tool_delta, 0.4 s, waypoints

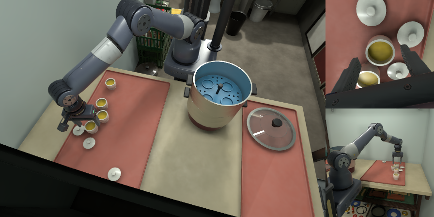R -313 671 325, 0 100 0, -100 0 -3, 70. Base. Camera 738, 1 86 52, 100 -1 0

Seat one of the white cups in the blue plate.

R501501531500500500460 B500500500
